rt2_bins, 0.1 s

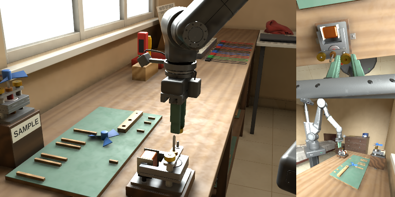R 365 251 151, 0 0 -100, 30 -95 1, 24. Base. Camera -18 809 466, 61 -72 -35, -76 -65 0

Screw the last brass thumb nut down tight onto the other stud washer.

0 128 128 127 128 129 130 254 128 128 128
